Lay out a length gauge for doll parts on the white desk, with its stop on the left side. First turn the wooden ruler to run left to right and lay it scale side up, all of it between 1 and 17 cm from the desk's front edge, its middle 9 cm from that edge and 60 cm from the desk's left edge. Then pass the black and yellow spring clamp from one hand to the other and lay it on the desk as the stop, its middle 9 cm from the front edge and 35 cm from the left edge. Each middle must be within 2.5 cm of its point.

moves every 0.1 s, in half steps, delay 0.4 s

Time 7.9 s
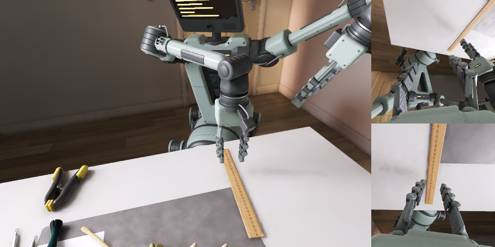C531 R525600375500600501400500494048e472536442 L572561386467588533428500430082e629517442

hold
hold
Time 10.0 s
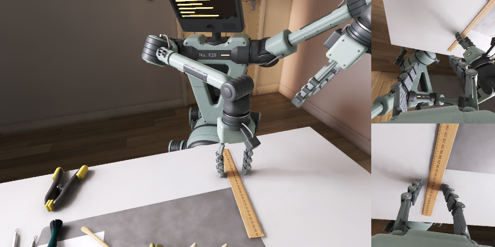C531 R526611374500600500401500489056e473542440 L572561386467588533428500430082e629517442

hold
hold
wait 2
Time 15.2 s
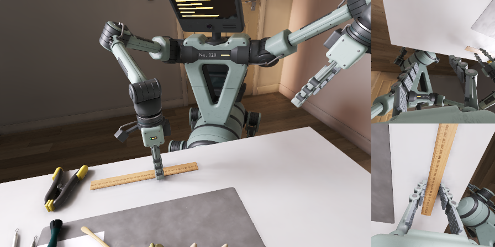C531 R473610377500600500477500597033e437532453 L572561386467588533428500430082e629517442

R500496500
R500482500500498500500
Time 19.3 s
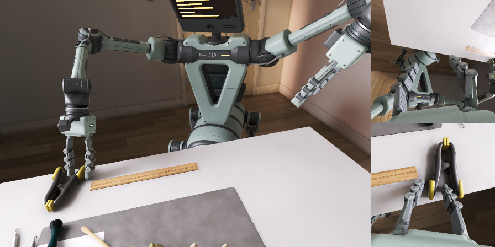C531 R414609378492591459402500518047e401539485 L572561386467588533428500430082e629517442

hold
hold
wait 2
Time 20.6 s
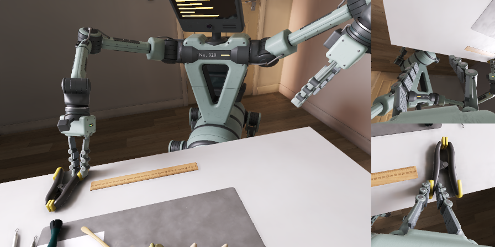C531 R414608378492591459402500518015e401538485 L572561386467588533428500430082e629517442

R500484500
hold
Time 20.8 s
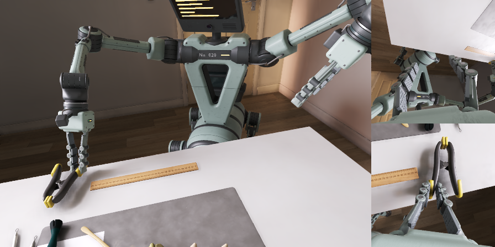C531 R414604378492591459402500518015e401537485 L572561386467588533428500430082e629517442

hold
R516498503498496500500
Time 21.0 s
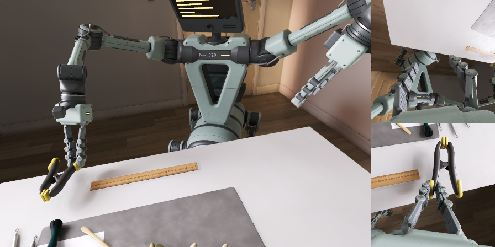C531 R414599378492591459402500518015e402535486 L572561386467588533428500430082e629517442

R539494508498492500500
R561488512500484500500
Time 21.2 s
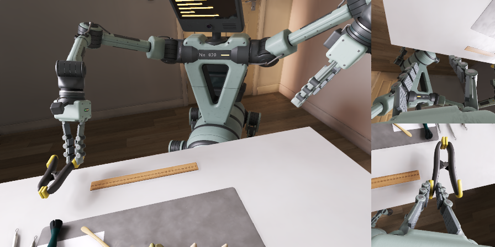C531 R414597378492591459402500518015e402534486 L572561386467588533428500430082e629517442

R579486515500476500500
R591486519500474500500e508484500
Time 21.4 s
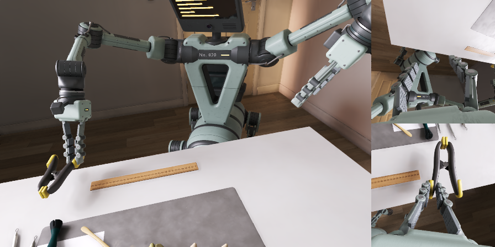C531 R414597378492591459402500518015e402534486 L572561386467588533428500430082e629517442

R597484520500474500500
R597484520500472500500
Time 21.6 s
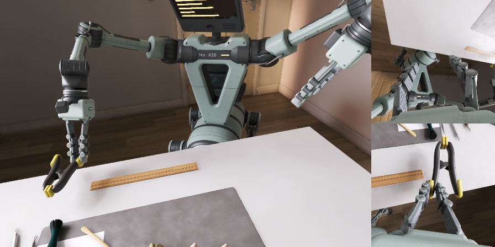C531 R418596378494590458401500515015e402534487 L572561386467588533428500430082e629517442

R597486520502472500500 L496500500
R597488520502472498500 L482508495500496502500
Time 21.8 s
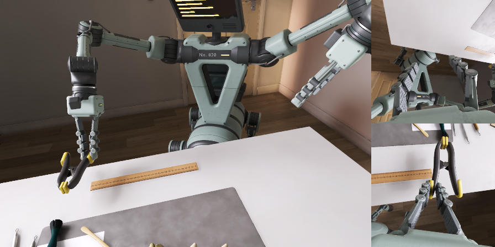C531 R427595380497590458400500506015e402533487 L572561386467588533428500430082e629517442

R597488520500472498500e517486483 L465516490502492502500
R597490520500472498500e521484481 L453522487504490504500e489514477
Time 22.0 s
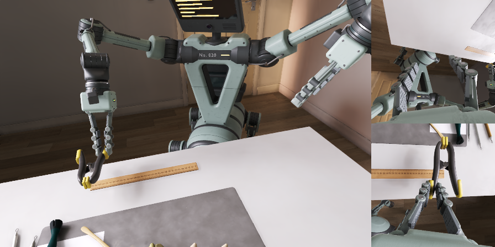C531 R438593382501590457400499496015e403531487 L572561386467588534428500431082e629517442

R599490520500472500500e523486477 L445524485502490504500e488522473
R599494520500472500500e524490473 L445528483502488504500e490526473
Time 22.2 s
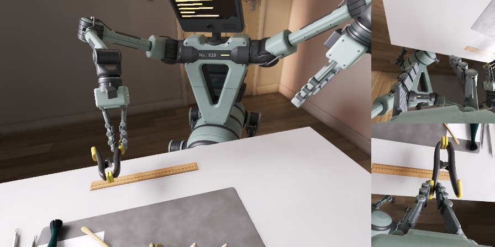C531 R448591385505591458401499485015e405530485 L571561386467588533428500430082e628517442

R597496520500472500500e526492470 L443526485502488506500e486522473
R597496520500472498500e528492468 L443526485504488506500e483514477
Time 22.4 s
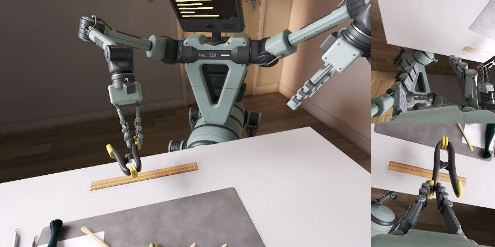C531 R459590387510591459403500475015e407528483 L568563385465588533430500428082e627517440

R597498522500472498500e532494468 L443526483504488506500e479510479
R597500520498472498500e536494466 L443526485502488506500e485520477
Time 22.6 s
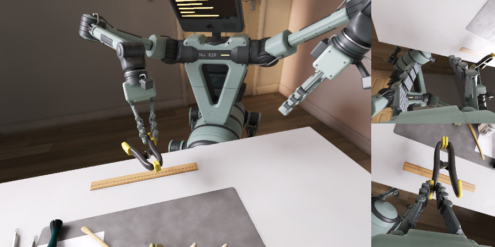C531 R470589389514591461406500465015e409526480 L562566383463587533433500426082e626520437

R597500520500472500500 L445528487502488506500e489524479
R591498519500474500500 L450534495502488506500e493518484
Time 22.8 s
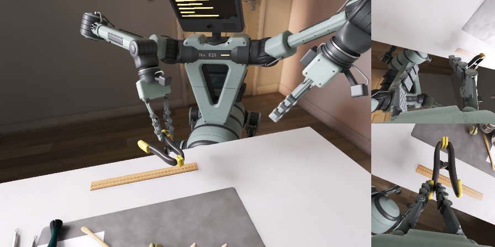C531 R481589392518591462411499455015e412525477 L555569381460586532436499423082e624522434

R583500517500476498500 L452542503502488504500
R563500514500484498500 L459548510502492502500
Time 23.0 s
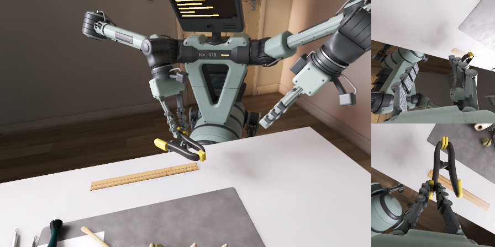C531 R492588394523591465416500446015e416524473 L549572380457584532440500420082e621523432

R541500508500490498500 L467548514500496502500
R518498503 L477540513
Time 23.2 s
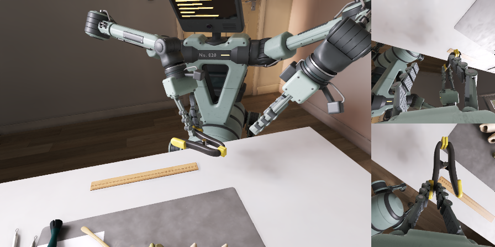C531 R503589396526591468422500437015e421523469 L543575378454583531444500417082e620526429

R504498502 L485526511
L492514506
